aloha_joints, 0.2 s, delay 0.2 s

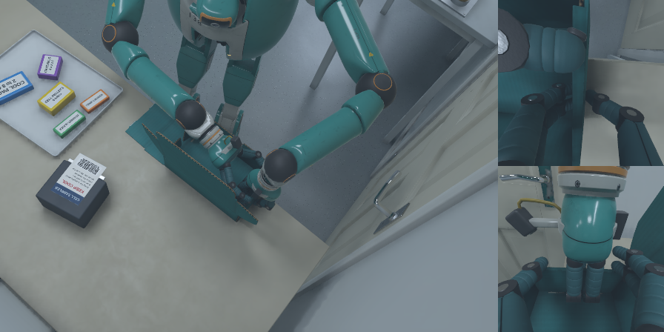R joints 68 7 -53 71 63 -26 69, 523 279 951, 31 90 -31, 95 -29 12, 89, tips 0 -55 145, 12 51 147, -12 51 147. L joints 76 63 -67 82 92 -81 -73, 531 286 881, -2 -9 -100, 30 95 -10, 5, tips 0 13 145, 12 -9 145, -12 -9 144. Torso joints 474. Base. Camera 992 248 1963, -45 0 -89, -34 93 17
[1.327, 1.091, -1.165, 1.424, 1.599, -1.412, -1.283, 0.04, 0.000, 0.013, 0.145, 0.012, -0.009, 0.145, -0.012, -0.009, 0.144, 1.183, 0.118, -0.917, 1.235, 1.091, -0.456, 1.200, 0.71, 0.000, -0.055, 0.145, 0.012, 0.051, 0.147, -0.012, 0.051, 0.147, 0.474, 0.000, 0.000, 0.000]

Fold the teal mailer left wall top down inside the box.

[1.321, 1.090, -1.168, 1.420, 1.598, -1.409, -1.286, 0.00, 0.000, 0.005, 0.141, 0.012, -0.002, 0.141, -0.012, -0.001, 0.140, 1.076, 0.265, -0.888, 1.483, 1.035, -0.527, 1.263, 0.69, 0.000, -0.053, 0.145, 0.012, 0.051, 0.147, -0.012, 0.051, 0.147, 0.474, 0.000, 0.000, 0.000]
